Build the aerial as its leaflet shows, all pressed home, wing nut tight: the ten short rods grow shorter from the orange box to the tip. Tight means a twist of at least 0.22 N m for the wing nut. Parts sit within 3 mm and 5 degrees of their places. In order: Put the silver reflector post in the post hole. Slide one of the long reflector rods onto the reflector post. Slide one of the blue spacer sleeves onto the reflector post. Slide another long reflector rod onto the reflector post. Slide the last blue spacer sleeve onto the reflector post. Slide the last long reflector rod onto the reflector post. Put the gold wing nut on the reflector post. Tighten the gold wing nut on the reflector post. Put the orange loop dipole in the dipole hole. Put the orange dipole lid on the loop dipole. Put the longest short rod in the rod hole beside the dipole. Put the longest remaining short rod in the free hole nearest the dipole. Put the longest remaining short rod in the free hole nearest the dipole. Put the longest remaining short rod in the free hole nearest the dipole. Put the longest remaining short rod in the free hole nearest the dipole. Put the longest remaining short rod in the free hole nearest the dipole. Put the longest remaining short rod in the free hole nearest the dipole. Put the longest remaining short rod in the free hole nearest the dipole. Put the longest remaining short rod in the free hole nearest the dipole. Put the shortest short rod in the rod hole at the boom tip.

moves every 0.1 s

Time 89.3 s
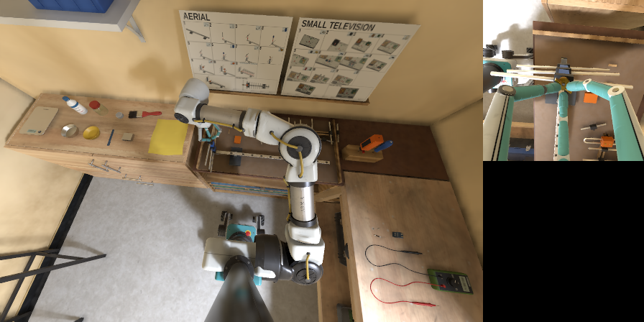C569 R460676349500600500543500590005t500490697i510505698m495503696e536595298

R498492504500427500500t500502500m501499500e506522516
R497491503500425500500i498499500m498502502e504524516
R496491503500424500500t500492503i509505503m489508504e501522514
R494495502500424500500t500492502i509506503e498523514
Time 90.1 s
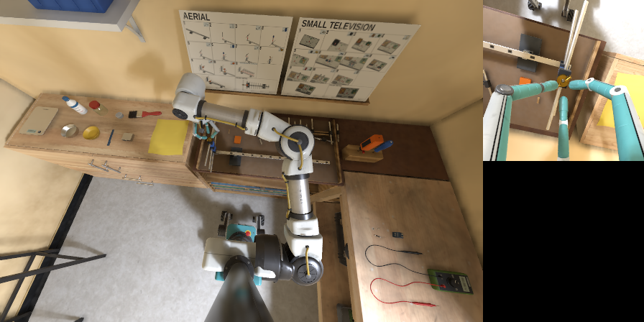C569 R457673351500600500403500525022t500483699i515509699m484509700e538609306

R494499496500424500500e497520509
R495499495500424500500e498519508
R495500494500424500500e498516507
R497502494500424500500e500517507
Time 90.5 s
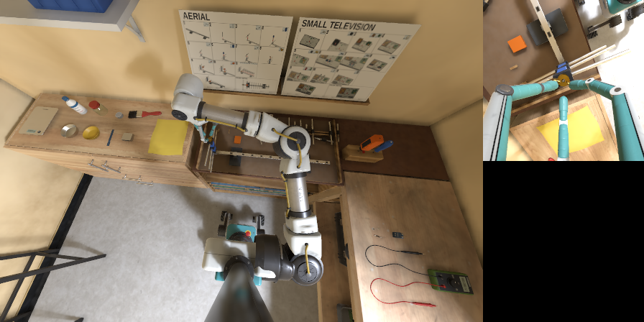C569 R456673350500600500419500441022t500483699i515509699m484509700e537615309

R498505493500428500500e502518507
R499509495500449500500e501515506
R500510498500477500500e502510504
R499506500501516500500
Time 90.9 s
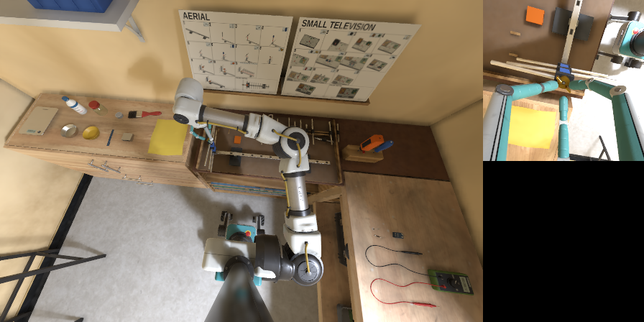C569 R456675348500600499461499408022t500483699i515509699m484509700e538619310

R499502502501546500500
R500500504501566500500e498489496
R501500504500574500500e498488495
R502499503500576500500e497484494
